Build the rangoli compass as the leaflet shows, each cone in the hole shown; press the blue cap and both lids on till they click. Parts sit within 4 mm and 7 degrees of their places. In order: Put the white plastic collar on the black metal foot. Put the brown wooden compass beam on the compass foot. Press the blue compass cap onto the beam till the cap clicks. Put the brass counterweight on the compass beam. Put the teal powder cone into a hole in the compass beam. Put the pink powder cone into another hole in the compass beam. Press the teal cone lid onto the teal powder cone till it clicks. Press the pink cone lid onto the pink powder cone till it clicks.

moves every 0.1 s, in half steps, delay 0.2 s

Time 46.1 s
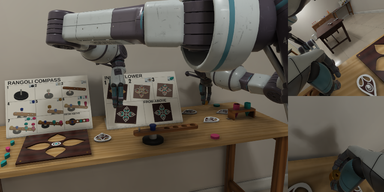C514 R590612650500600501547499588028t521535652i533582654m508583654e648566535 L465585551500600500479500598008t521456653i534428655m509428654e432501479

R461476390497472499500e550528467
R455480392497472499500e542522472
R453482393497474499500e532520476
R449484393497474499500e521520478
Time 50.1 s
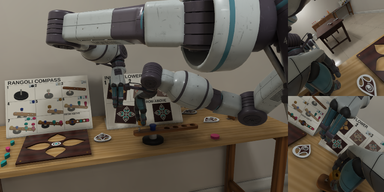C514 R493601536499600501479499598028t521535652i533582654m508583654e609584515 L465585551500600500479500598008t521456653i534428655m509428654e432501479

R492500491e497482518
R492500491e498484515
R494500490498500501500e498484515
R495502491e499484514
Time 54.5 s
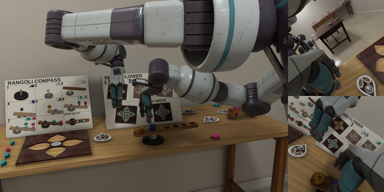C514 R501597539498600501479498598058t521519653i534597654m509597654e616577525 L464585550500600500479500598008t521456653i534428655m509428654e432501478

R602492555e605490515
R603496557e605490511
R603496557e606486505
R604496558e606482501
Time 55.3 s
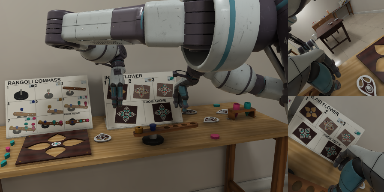C514 R544594562498600501479498598059t521519653i534598654m509598654e660572528 L464585550500600500479500598008t521456653i534428655m509428654e432501478

R603500557497528499500e568488484
R601498558499532498500e559486485
R603500557501534497500e555486483
R603502557501534497500e553486484
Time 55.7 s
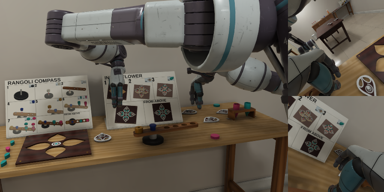C514 R565593573498600500495500600059t521519653i534598654m509598654e677569525 L464585551500600500479500598008t521456653i534428655m509428654e432501478

R603500557499534498500e552484485
R603500557499534498500e549484484
R603500557500532500500e544484485
R600500556502532499500e543484486
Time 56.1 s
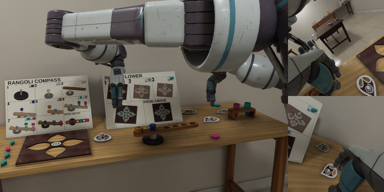C514 R586594585498600500519501598059t521519653i534598654m509598654e688566522 L464585550500600500479500598008t521456653i534428655m509428654e432501478

R602504555501532497500e537486487
R603500557501534497500e533484489
R604504558501534497500e530484488
R601506558502534499500e527486491
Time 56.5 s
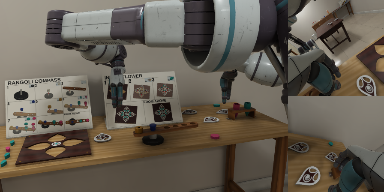C514 R607594596499600500541501591059t521519653i534598654m509598654e697563518 L464585550500600500479500598008t521456653i534428655m509428654e432501478

R601506558500532500500e524486493
R602510555499532498500e519488493
R596514554501532497500e514490496
R581520544501528497500
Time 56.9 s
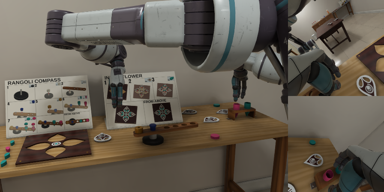C514 R628595608499600500561501579059t521519653i534598654m509598654e703560516 L464585550500600500479500598008t521456653i534428655m509428654e432501478

R560526533502520499500
R532516518502510499500
hold
hold
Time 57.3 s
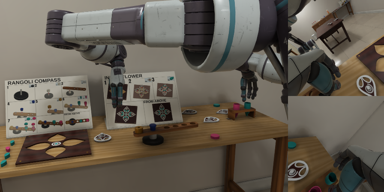C514 R644600616499600500574501567059t521519653i534598654m509598654e705559515 L464585551500600500479500598008t521456653i534428655m509428654e432501478

hold
hold
hold
R497512502
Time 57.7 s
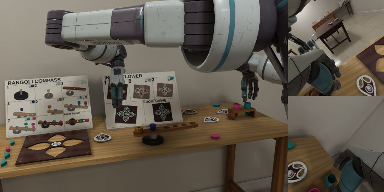C514 R644600616500600500574500567059t521519653i534598654m509598654e705559515 L464585550500600500479500598008t521456653i534428655m509428654e432501478

R494522501t500503500i500499500m500498500
R496532500m500499500
R500530500t500508500i500497500m500497500
R500530500t500503500
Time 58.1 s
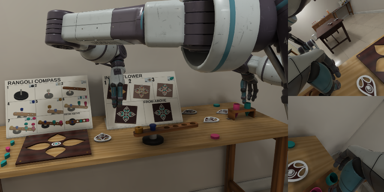C514 R643603616500600500574500567057t521520653i534597654m509597654e704560515 L464585550500600500479500598008t521456653i534428655m509428654e432501478

R500526500t500502500i500495500m500495500
Rt500506499m500496499
R500506500t500499500i500499500m500499500
Rt500501500i500499500m500499500
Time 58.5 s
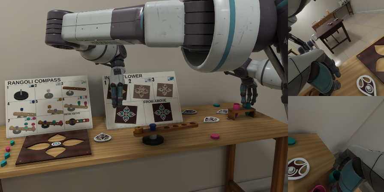C514 R644608616500600500574500567048t521524653i534593654m509593654e703562514 L464585550500600500479500598008t521456653i534428655m509428654e432501478

Rt500506499i500495499m500495499
Rt500499500i500499500m500499500
Rt500502500i500497500m500497500
Rt500503501i500495501m500495501
Rt500508501i500491501m500491501
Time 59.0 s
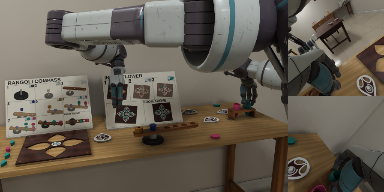C514 R643609616500600500574500567039t522529652i534589654m509589654e703563514 L464585550500600500479500598008t521456653i534428655m509428654e432501478

Ri500493500m500493500
Rt501511497i499494498m500494498
Rt502521494i499490497m499490496
Rt502527491i498488496m499487495
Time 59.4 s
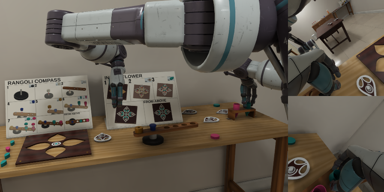C514 R643609616500600500574500567029t522533654i534582655m509583655e703563513 L464585550500600500479500598008t521456653i534428655m509428654e432501478

Rm499487495
Rt502523493
Rt501517495i499491498m500490496
hold
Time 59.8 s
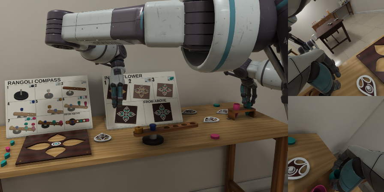C514 R643609616500600500574500567025t522536652i533581654m509582654e703563513 L464585550500600500479500598008t521456653i534428655m509428654e432501478

Rm500490497
hold
R500482500e503488505
R500450500e506478513
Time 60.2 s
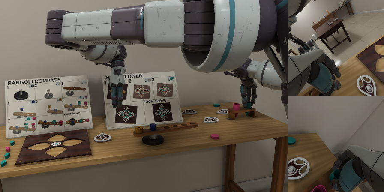C514 R643609616500600500574500567025t522536653i533581654m509582654e703563513 L464585550500600500479500598008t521456653i534428655m509428654e432501478

R495416496502496499500e511468514
R485400488500484500500t501516496i499492498m500491497e516466514
R468400478500474500500e516466511
R443418464500466500500t501518495i499491498m499489496e509476511
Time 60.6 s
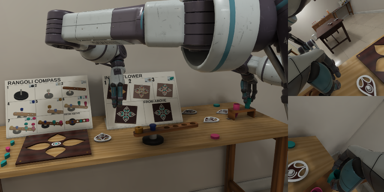C514 R643600616500600501573500568025t522536653i533581654m509582654e705559515 L464585551500600500479500598008t521456653i534428655m509428654e432501478

R423440451500464500500t501521494m499488496e501486509
R412458444500464500500t502523493i499490497m499488495e492496510
R407470440500464500500t502522493e485502509
R405482436498464501500e480506510
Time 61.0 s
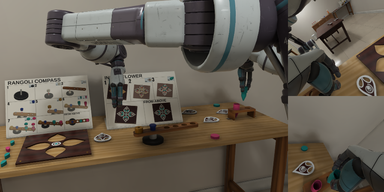C514 R633583609500600501557499582025t521536653i534580654m509582654e707554517 L464585550500600500479500598008t521456653i534428655m509428654e432501478

R404486439498464501500e477508512
R403492437498464501500e472512515
R403496437500464500500e467514515
R403498437500464500500e464514515
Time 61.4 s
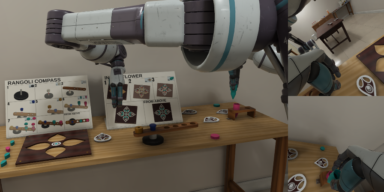C514 R614578597500600502535498594024t521536653i534580654m508582654e704555519 L464585550500600500479500598008t521456653i534428655m509428654e432501478

R401498438498464501500e461514517
R403500437498464501500e458516516
R403502437500464500500e457516517
R404500439501464502500e452514518
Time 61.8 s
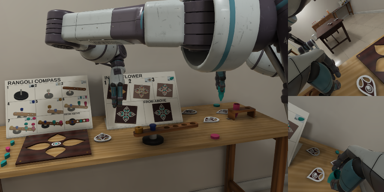C514 R594577585500600502510498599024t521536653i534580654m508582654e696557523 L464585551500600500479500598008t521456653i534428655m509428654e432501478

R404502439498466501500e450516519
R403504437498466501500e446516519
R403506437500464500500e443514518
R403510437500464500500e443516514
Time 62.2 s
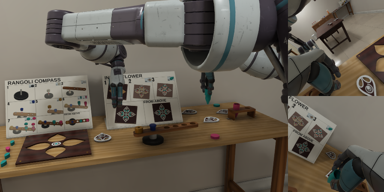C514 R574577572500600503485497599024t521536653i534580654m508582654e687561526 L464585550500600500479500598008t521456653i534428655m509428654e432501478

R406512438500464500500e442516512
R407516440500464500500e441516510
R408528441501464502500e446520507
R412542444499464503500e452520501
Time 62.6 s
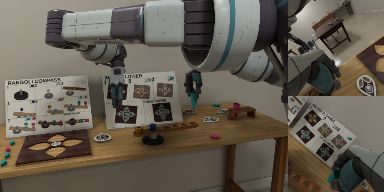C514 R554579559500600503461497592024t521536653i534580654m508582654e674563530 L464585551500600500479500598008t521456653i534428655m509428654e432501478

R429552452498468501500
R451554469500474500500
R473544483501482502500
R491524494
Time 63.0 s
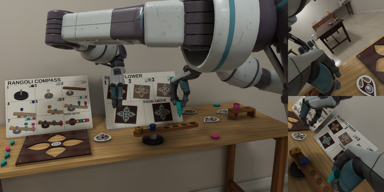C514 R536586548500600503439497579024t521536653i534580654m508582654e663567531 L464585550500600500479500598008t521456653i534428655m509428654e432501478

hold
hold
hold
R500512500499500498500
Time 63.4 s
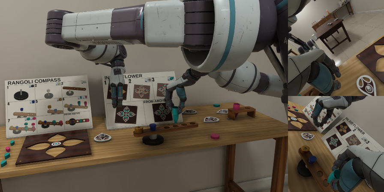C514 R532592546499600504433496574024t521536653i534580654m508582654e663569530 L464585551500600500479500598008t521456653i534428655m509428654e432501478

R499522498498500497500
R499530498498500497500
R500530500
R500532500
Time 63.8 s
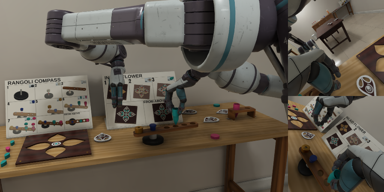C514 R532594546500600503433498574024t521536653i534580654m508582654e663570529 L464585550500600500479500598008t521456653i534428655m509428654e432501478

R500532500
R500532500e505506492
R500530500
R500528500
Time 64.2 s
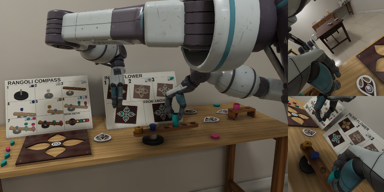C514 R532600546501600503433499574024t521536653i534580654m508582654e663573527 L464585550500600500479500598008t521456653i534428655m509428654e432501478

R500528500
hold
R500506500
hold
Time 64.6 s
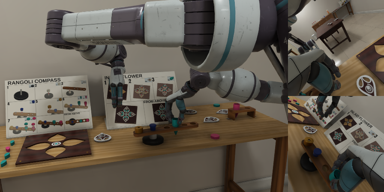C514 R532606546501600503433499574024t521536653i534580654m508582654e664574526 L464585550500600500479500598008t521456653i534428655m509428654e432501478

hold
Rt501511497i499495499m500494498
Rt500501500i500499500m500499500
Rt500499500i500501500m500501500
hold
Rt500500499i500501500m500501500
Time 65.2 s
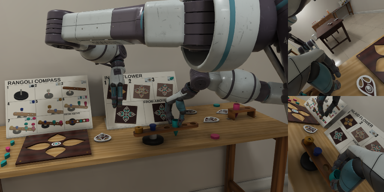C514 R532607546501600503433498574026t521535653i534580654m508582654e664574525 L464585550500600500479500598008t521456653i534428655m509428654e432501478

Ri500501500m500501500
Rt500496500i500506500m500505500
Rt500493501i499508500m500507500
hold
